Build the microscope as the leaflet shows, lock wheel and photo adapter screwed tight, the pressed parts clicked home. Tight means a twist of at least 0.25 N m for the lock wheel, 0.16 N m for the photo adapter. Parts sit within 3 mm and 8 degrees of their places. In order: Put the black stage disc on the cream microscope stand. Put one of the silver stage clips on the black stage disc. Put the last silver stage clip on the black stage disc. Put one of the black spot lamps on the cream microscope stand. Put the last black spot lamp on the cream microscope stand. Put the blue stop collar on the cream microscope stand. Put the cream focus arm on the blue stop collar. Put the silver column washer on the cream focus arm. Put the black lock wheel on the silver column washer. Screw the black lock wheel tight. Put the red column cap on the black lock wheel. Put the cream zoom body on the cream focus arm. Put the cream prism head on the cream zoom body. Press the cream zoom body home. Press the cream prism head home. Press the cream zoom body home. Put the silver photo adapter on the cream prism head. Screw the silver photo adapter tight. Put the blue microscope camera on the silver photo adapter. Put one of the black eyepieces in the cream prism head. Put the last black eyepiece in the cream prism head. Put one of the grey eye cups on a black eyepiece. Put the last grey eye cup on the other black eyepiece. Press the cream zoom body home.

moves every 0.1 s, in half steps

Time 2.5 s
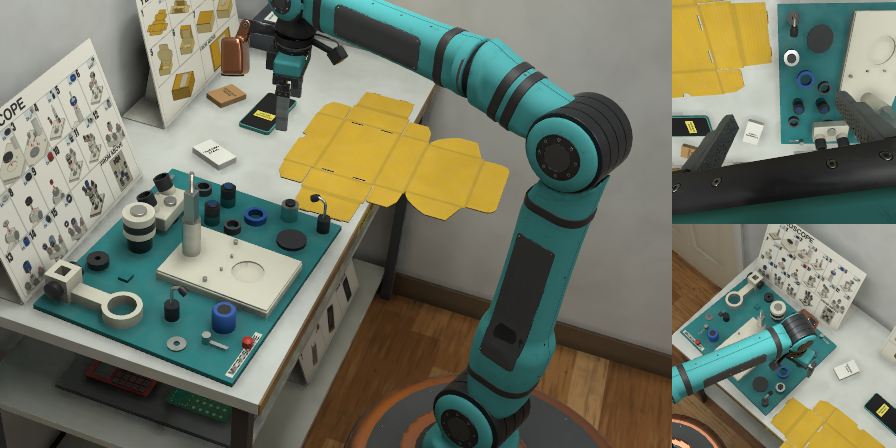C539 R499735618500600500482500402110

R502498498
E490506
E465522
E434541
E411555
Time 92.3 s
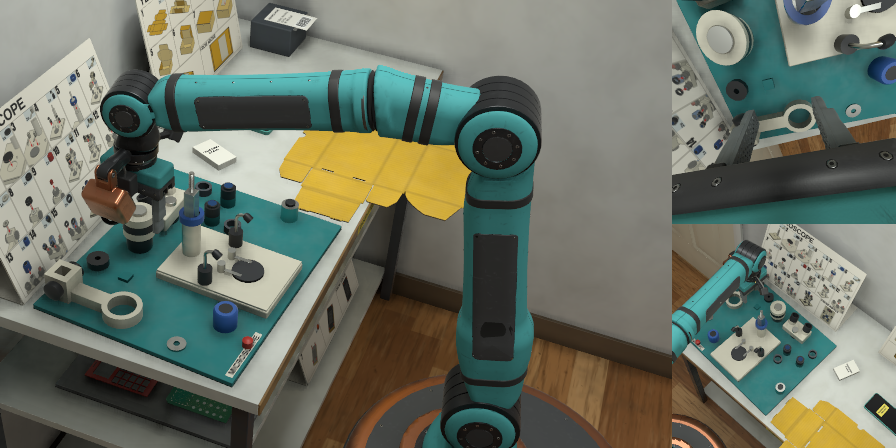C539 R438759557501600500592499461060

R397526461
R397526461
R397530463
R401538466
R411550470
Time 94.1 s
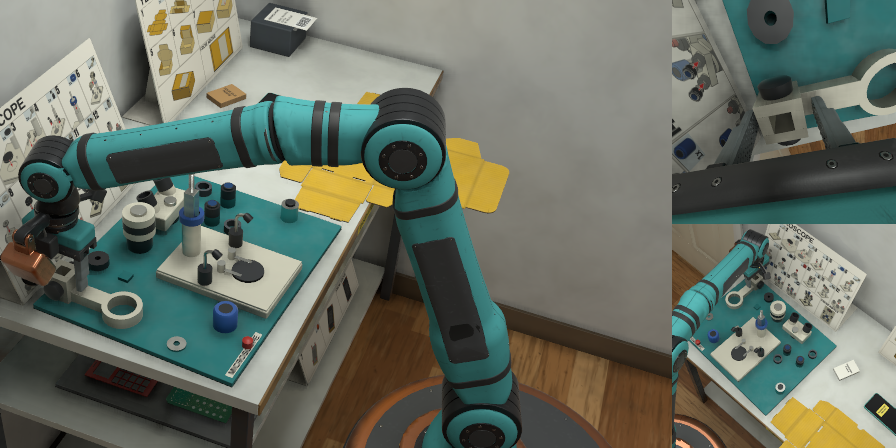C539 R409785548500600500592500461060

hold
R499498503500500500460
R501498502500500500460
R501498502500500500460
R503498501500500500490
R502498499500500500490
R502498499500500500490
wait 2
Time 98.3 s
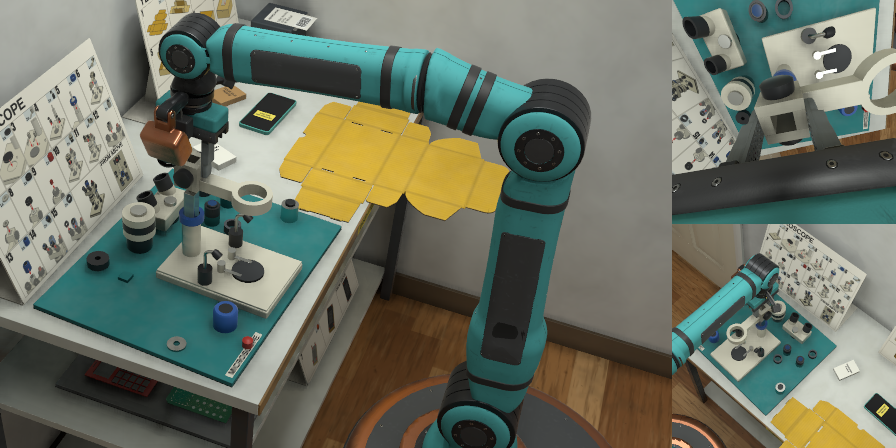C539 R459743576500600500592500461044

R501516497
hold
hold
R502496499
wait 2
R502498499
R504500498
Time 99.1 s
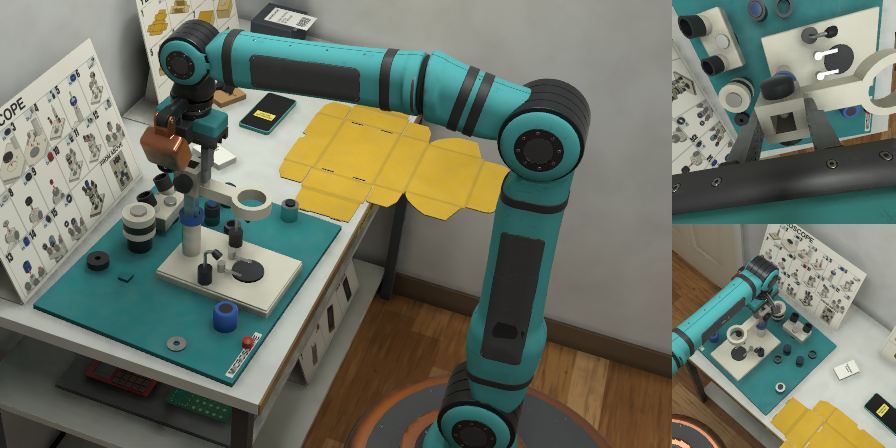C539 R459744575500600500592500461044

R504502498
R504504498
R502506499
R502508499
R502508499
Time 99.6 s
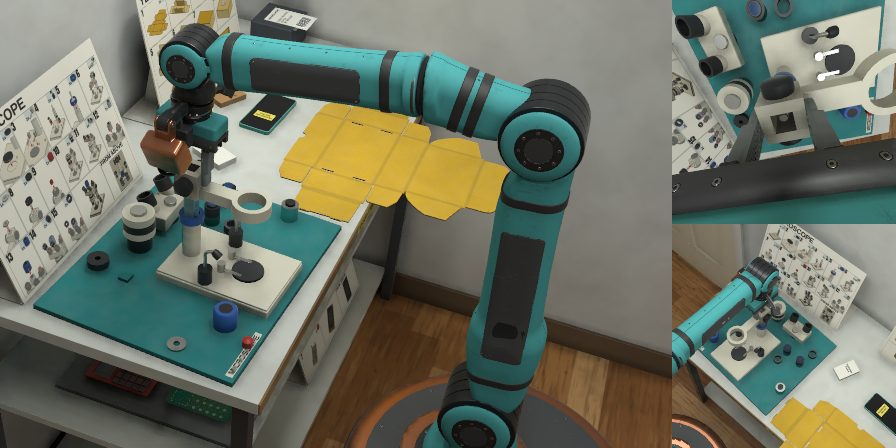C539 R459746575500600500592500461044

R502510499
R501510497
R501510497
R501510497
R502510499
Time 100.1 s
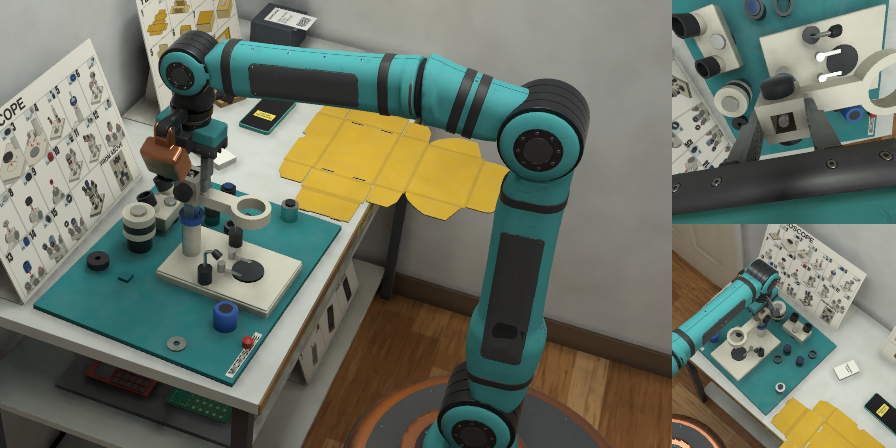C539 R459749575500600500592500461044

R502510499
R504510498
R504510498
R504510498
R502510499
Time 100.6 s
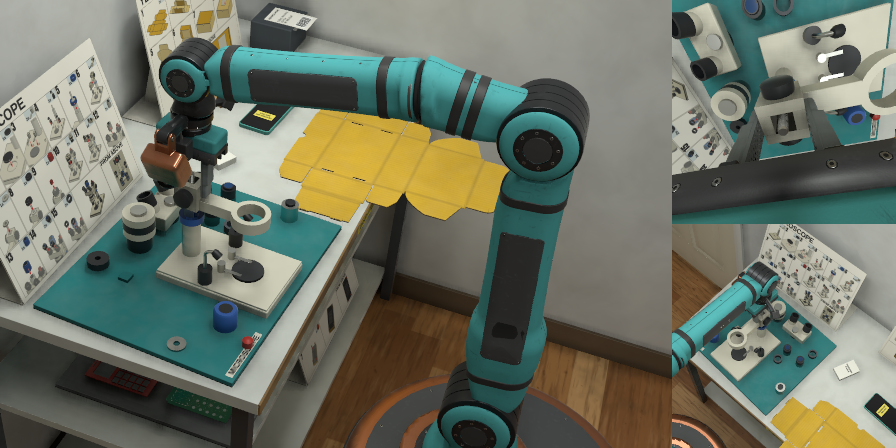C539 R459752575500600500592500461044

R502510499
R502510499
R502512499
R502512499
R502510499
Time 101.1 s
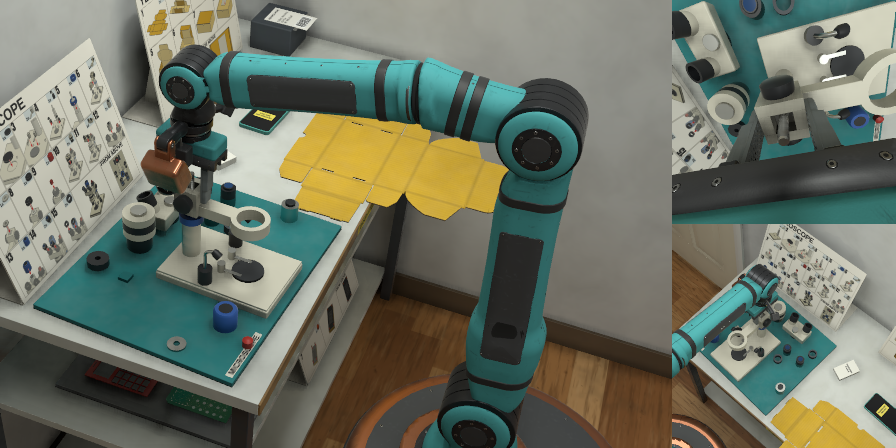C539 R459756575500600500592500461044

R502508499
R502506499
R502504499
R502504499
R504502498
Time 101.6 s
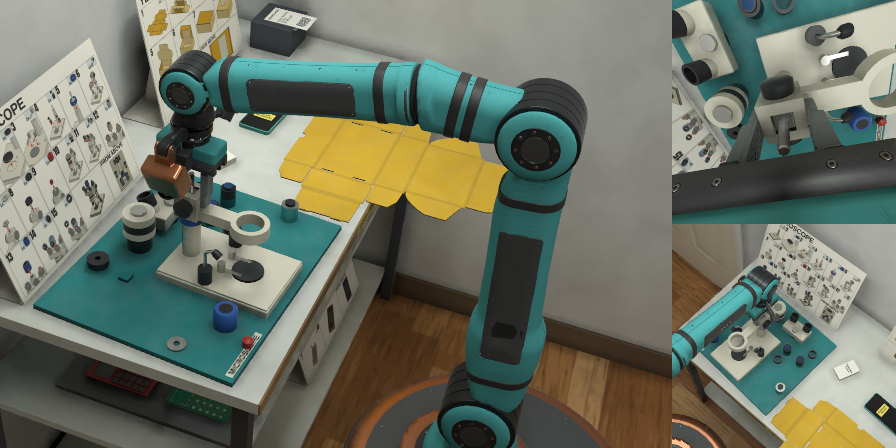C539 R459758575500600500592500461044

R504504498
R502506499
R502508499
R502494499
hold
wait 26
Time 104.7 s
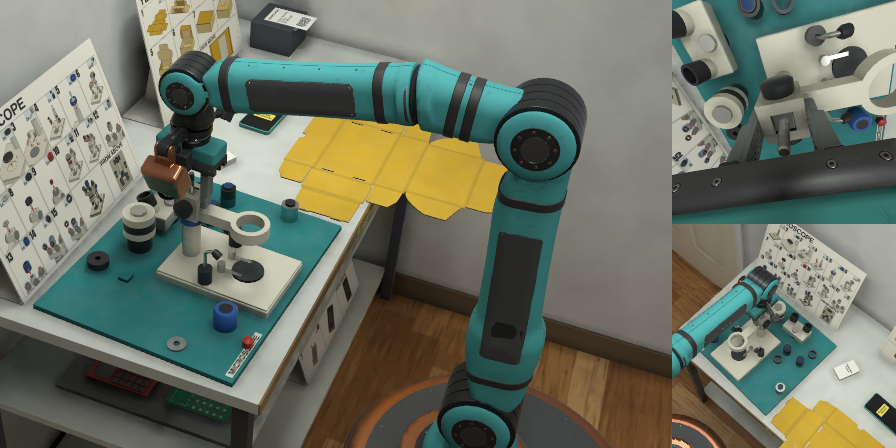C539 R459758575500600500592500461044

R502498499500500500514
hold
hold
hold
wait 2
R502484499
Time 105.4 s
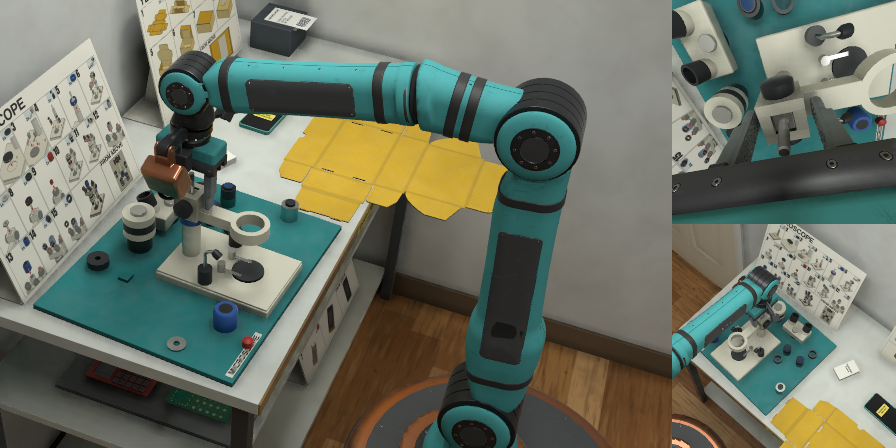C539 R459758575500600500592500461058

R500470496
R495456483
R489454463
R479464435
R472478410
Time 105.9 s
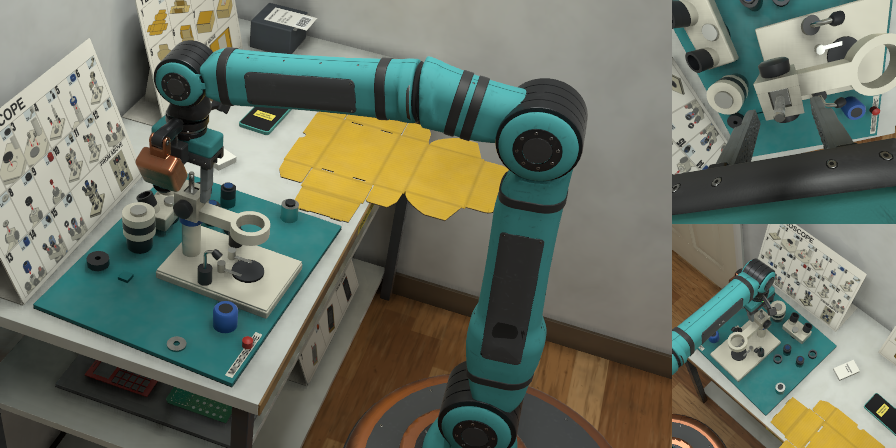C539 R457751571500600500592500461058

R478498392
R490514385500500500486
R503526384
R512534384
R516540384
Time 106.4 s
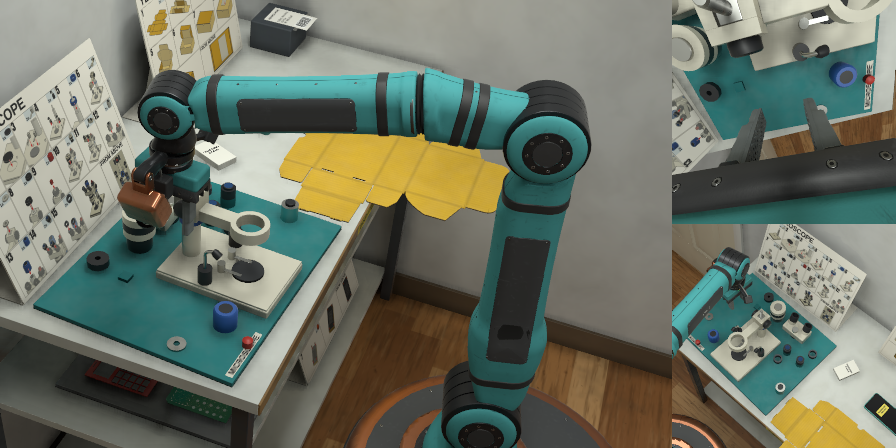C539 R455754548500600501592500461044

R517544386
R517552391
R518560399
R517578417
R515592437
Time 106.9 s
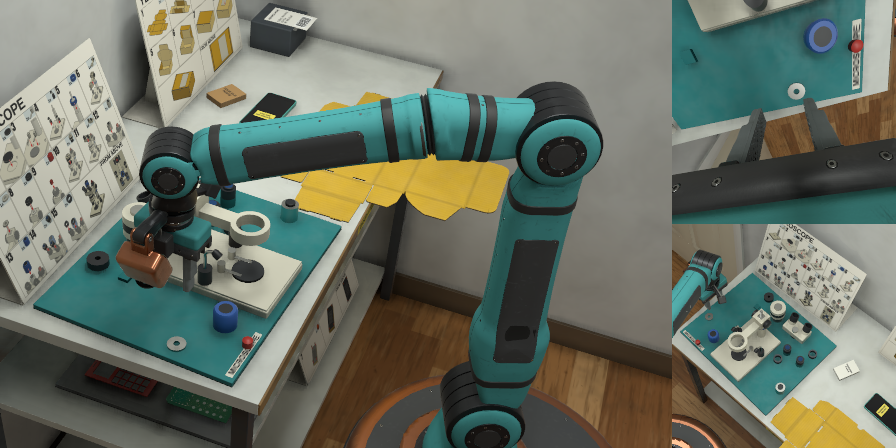C539 R458765527500600501592500461044

R511602460
R508602477
R506592489
R504578494
R504560498
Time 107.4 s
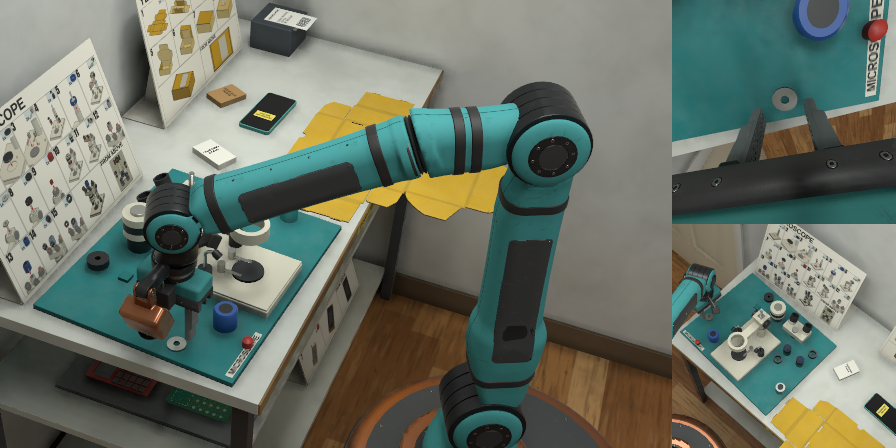C539 R459785521500600500592500461044

R504544500
R503526501
hold
R502504499
hold
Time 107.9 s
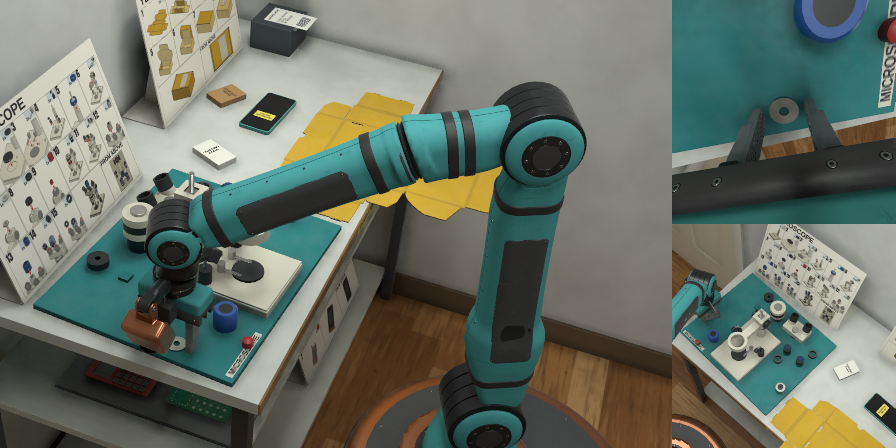C539 R459791521500600500592500461044

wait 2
R503498501
R503500503500500500460
R503500503500500500460
R503500501500500500460
R503498501500500500490
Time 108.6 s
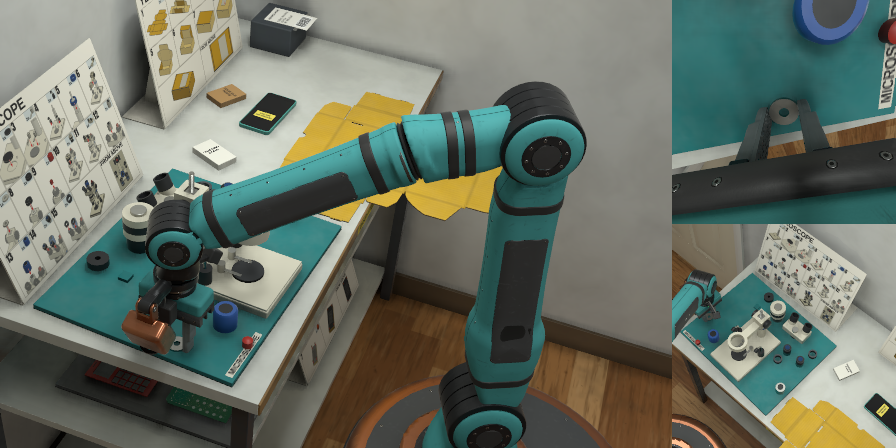C539 R460791521500600500592500461031

R503498501500500500490
R501498502500500500490
hold
hold
R502498499
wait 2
R503486501
R503470501
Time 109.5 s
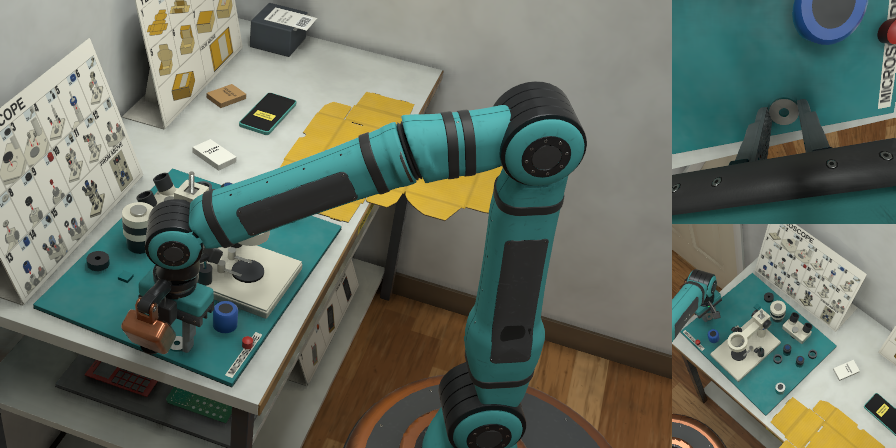C539 R460791521500600500592500461031

R503448501
R503430503
R503410507
R501394513
R501386523
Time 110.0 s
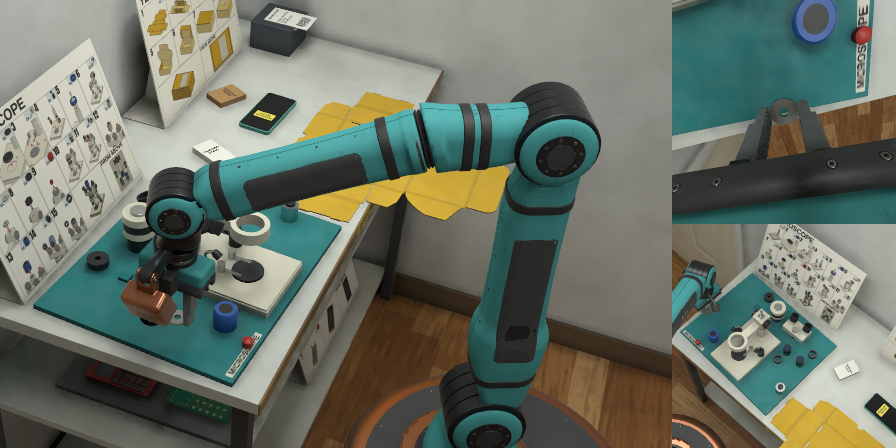C539 R460775523500600500592500461031

R499384533
R500384541
R501386548
R501388554
R501394563
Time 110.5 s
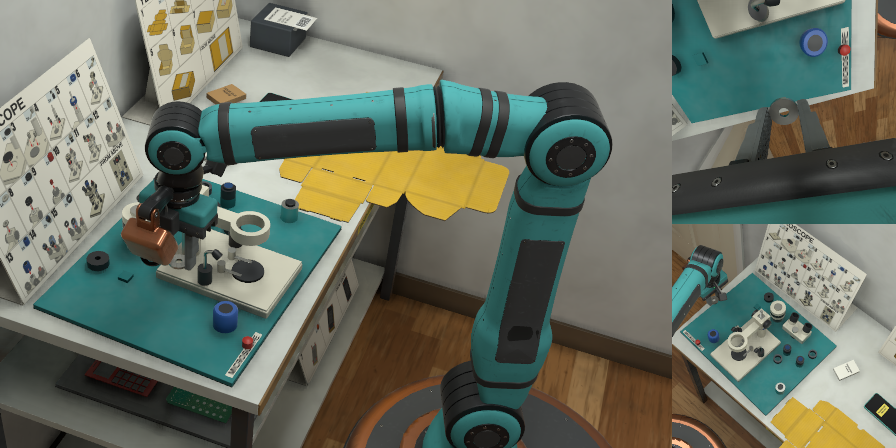C539 R459752532500600500592500461031

R501404574
R501416584
R502432597
R504448607
R504466616
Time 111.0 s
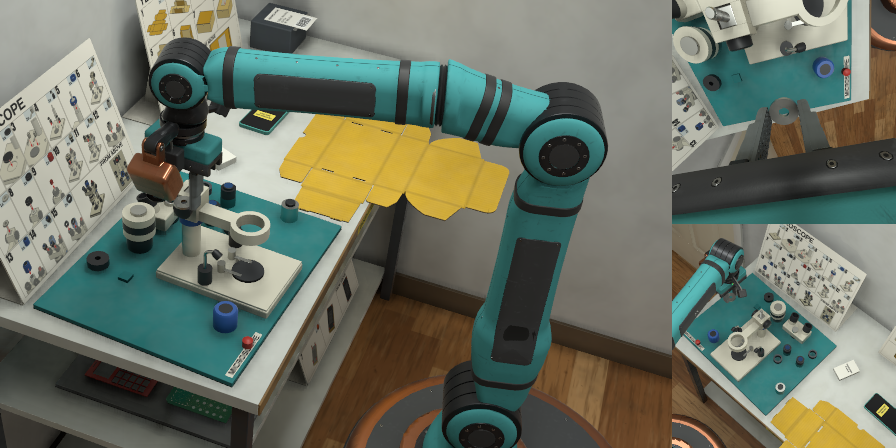C539 R459737550500600499592500461031

R502480618
R502490617
R502496608
R503506588
R502518566
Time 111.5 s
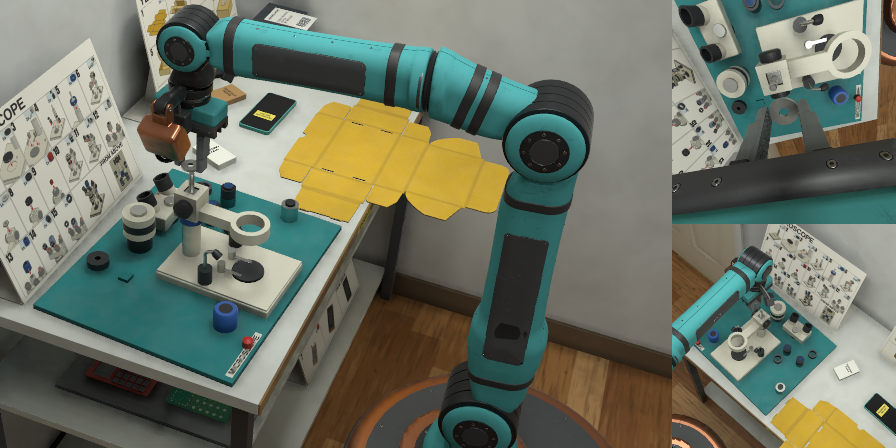C539 R459736572500600499592499461031

R502530540
R502532521
hold
hold
R502502499
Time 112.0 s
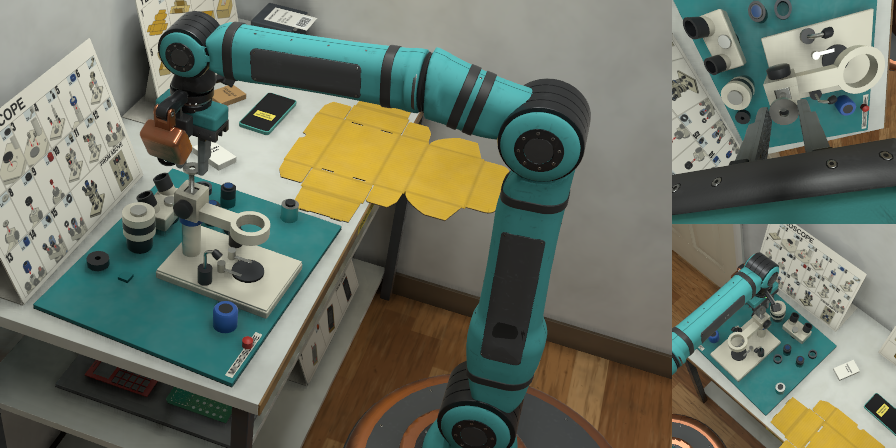C539 R459741575500600500592500461031

hold
hold
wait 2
R501500497
R499502498
R499504498
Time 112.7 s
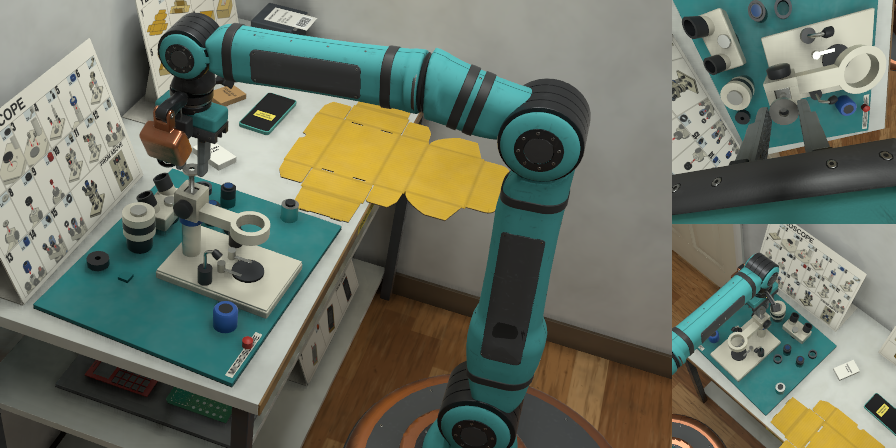C539 R459742575500600500592500461031

R499506498
R501506497
R502506499
R502506499
R502508499
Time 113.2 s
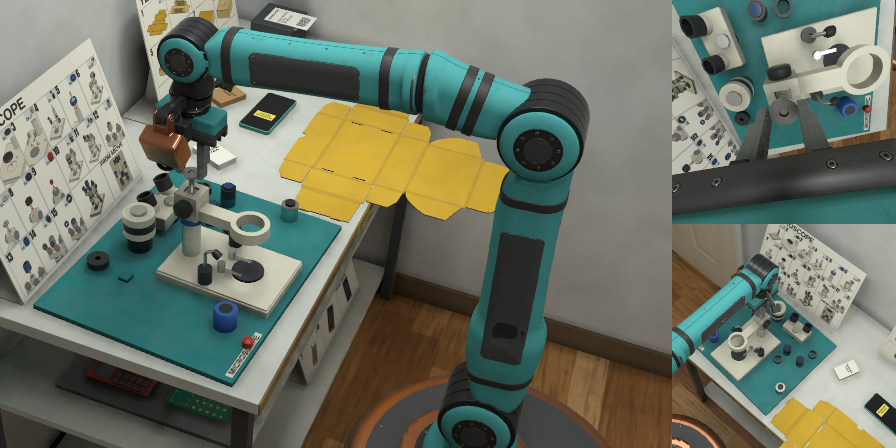C539 R459743575500600500592500461031

R502510499
R502510499
R502512499
R502512499
R502514499
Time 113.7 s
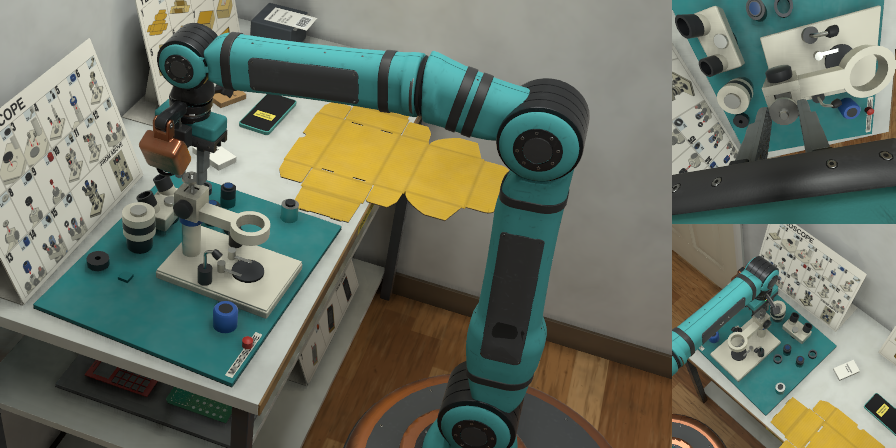C539 R459746575500600500592500461031

R502514499
R502514499
R502512499
R502512499
R502512499
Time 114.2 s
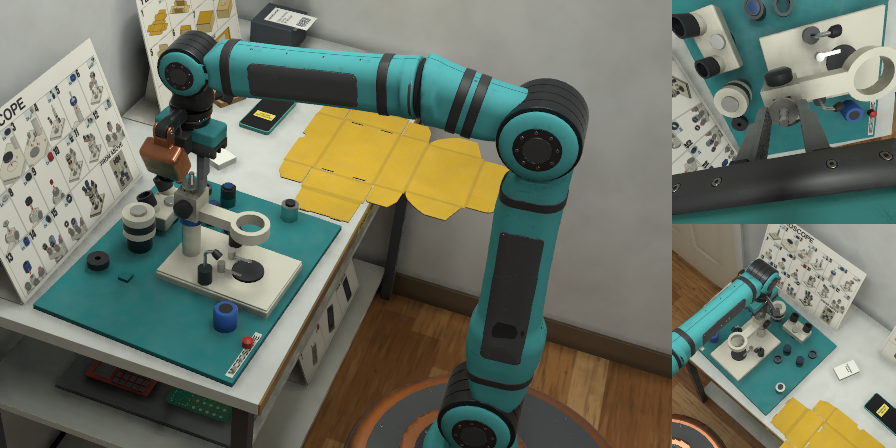C539 R459749575500600500592500461031

R502512499
R502510499
R502508499
R502506499
R502504499
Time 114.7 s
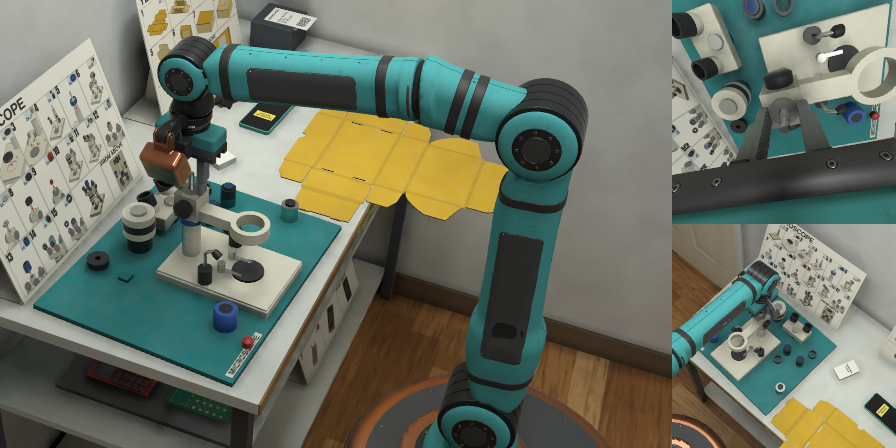C539 R459752575500600500592500461031

R502504499
R502506499
hold
R502498499
hold
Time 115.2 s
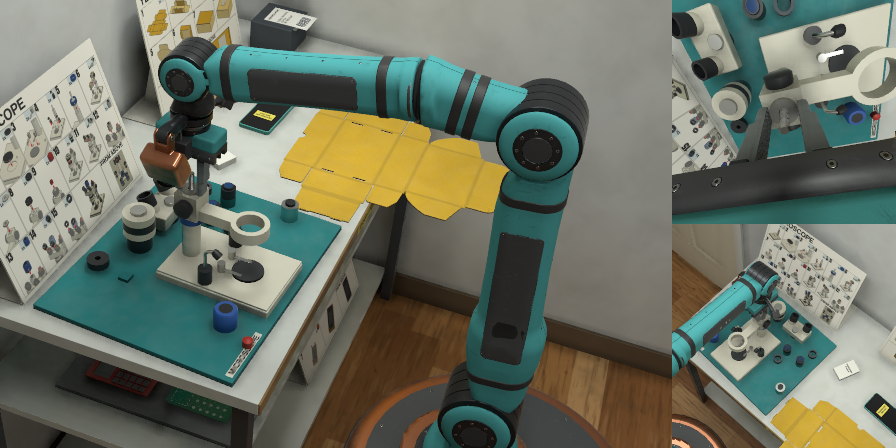C539 R459752575500600500592500461031

hold
hold
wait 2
R502498499500500500521
hold
hold
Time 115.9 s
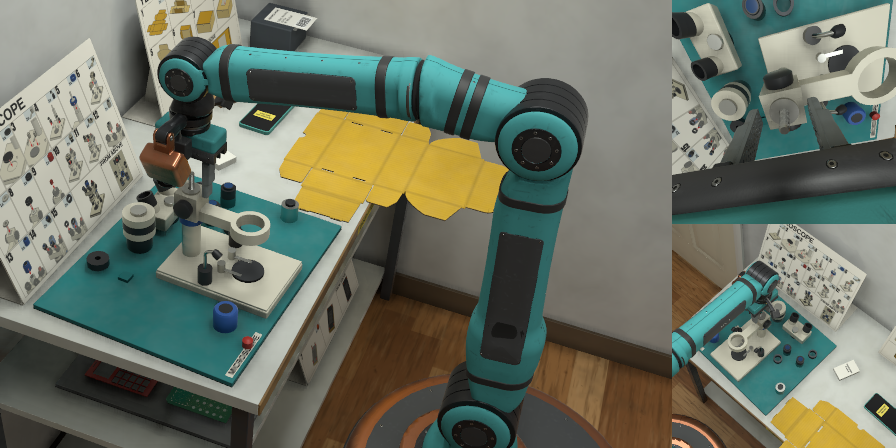C539 R459752575500600500592500461052

hold
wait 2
R501486497
R499476494
R492470477
R482476458
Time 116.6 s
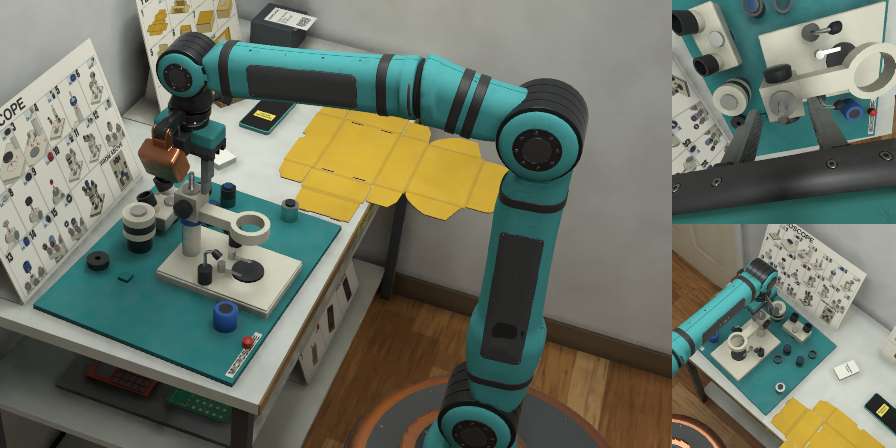C539 R458749573500600500592500461052

R462486442500496500500
R445498437500492500500
R424514449500486500500
R412528469498482501500
R405536487498480501500
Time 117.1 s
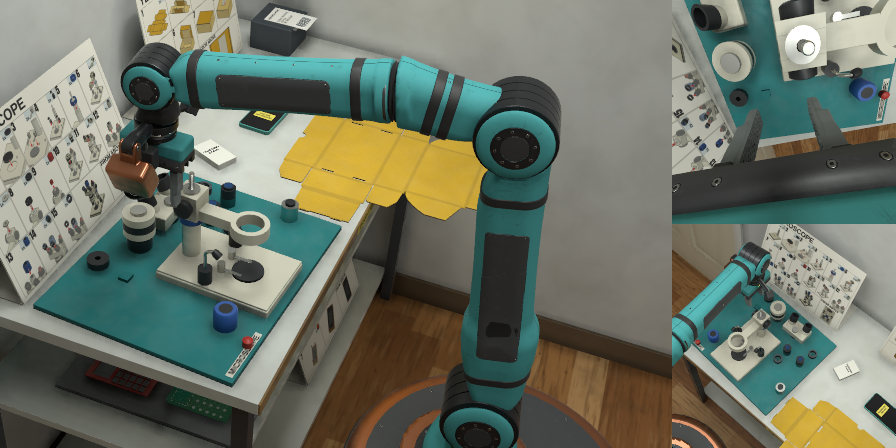C539 R445751564501600500595499468052

R405542495498478501500
R406544501501478502500
R409550503501478502500
R419562504500480502500
R429574505500484500500
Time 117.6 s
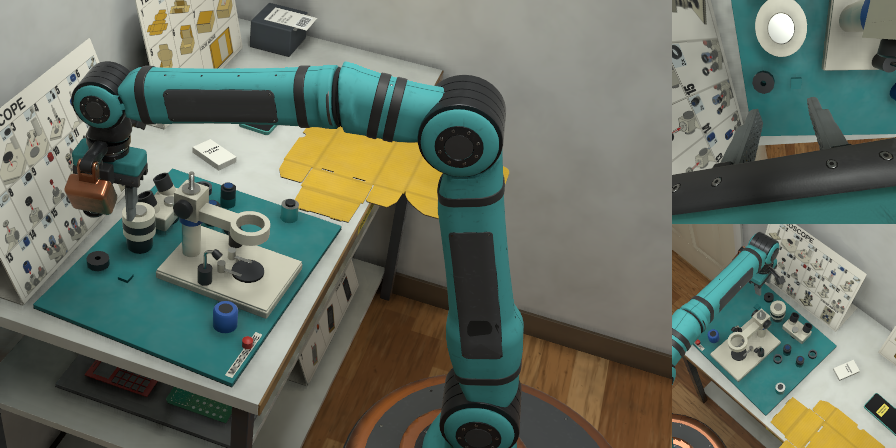C539 R426761564500600500598500483052

R449586508500490500500
R463594512
R478594513
R486592512
R491580509
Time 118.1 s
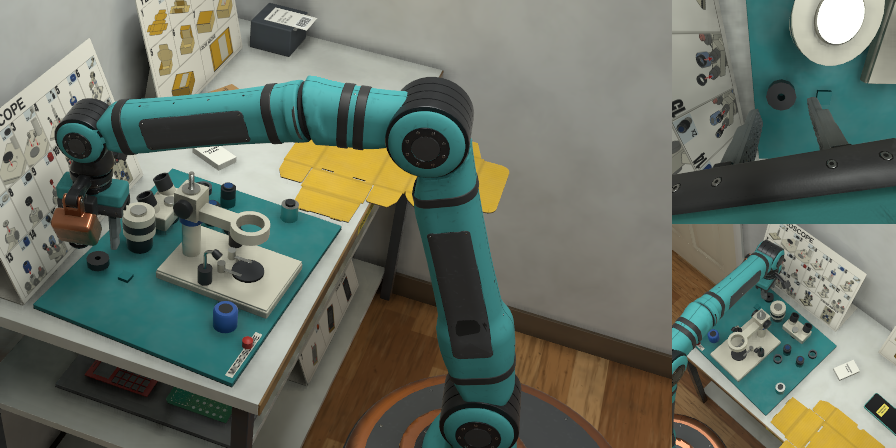C539 R419780566501600500599499486052

R497570505
R500552502
R502538500
R502522500
hold
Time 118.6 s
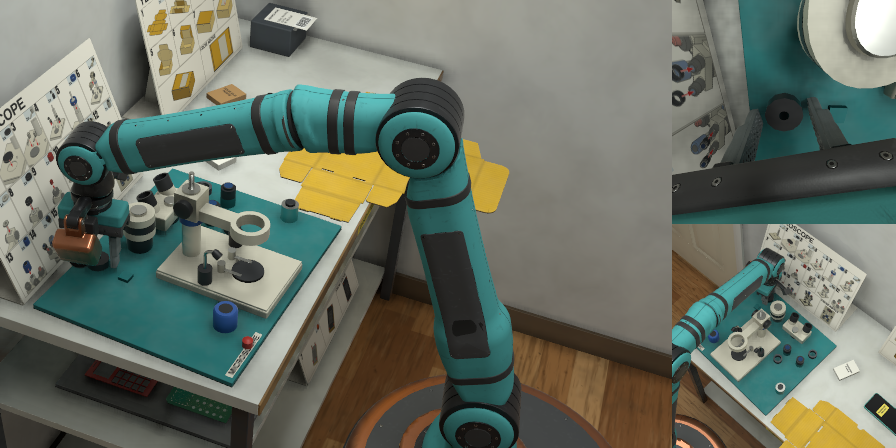C539 R419790567501600500599499486052

R502502500
hold
hold
R502498500500500500460
R502498500500500500460
R502498500500500500460
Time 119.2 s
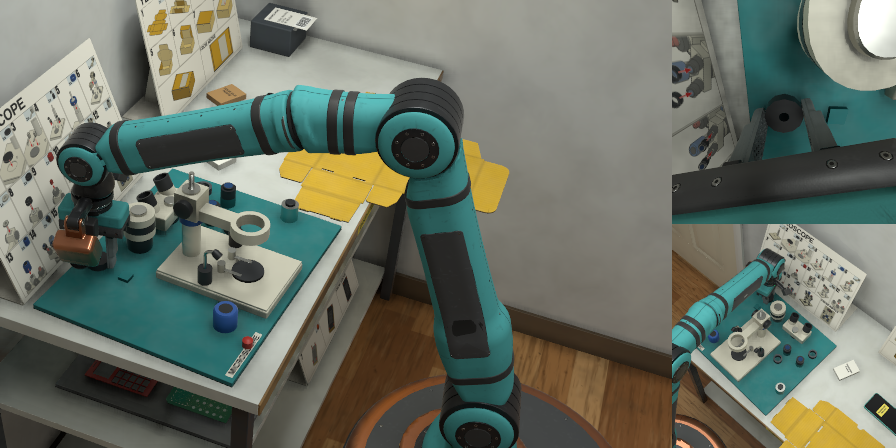C539 R419790567501600500599499486039

R502498500500500500490
R502498500500500500490
R502498500500500500490
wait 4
R502486500
R502472500
R502450500
R504434499500498502500
R506414499500496502500
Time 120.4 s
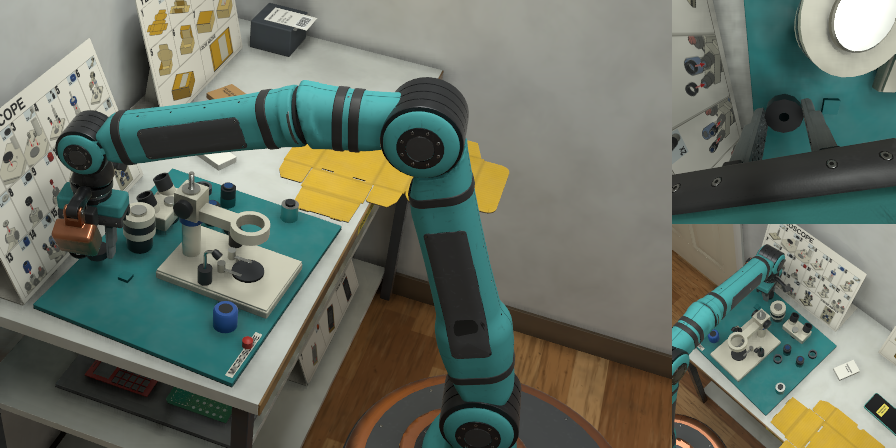C539 R419783567500600500599500486039

R512400498500492500500
R518392500500486500500
R522388501500480500500
R528388501500474500500
R534388502500470500500
